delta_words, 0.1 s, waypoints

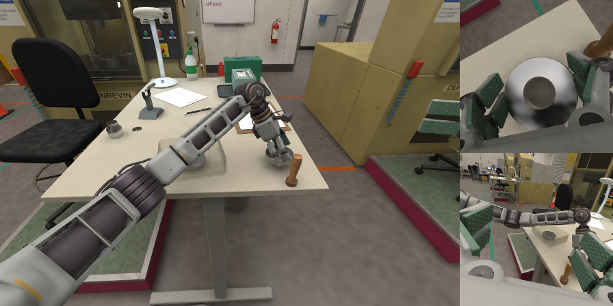R 284 132 232, -92 7 39, 39 15 91, 112. L 182 402 550, 54 84 -10, -17 0 -99, 88. Camera 1517, 0 59 81, 100 0 0

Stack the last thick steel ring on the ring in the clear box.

R left 2 up 1 near 1 tipaway 0 L left 23 up 29 ccw 5 close 10
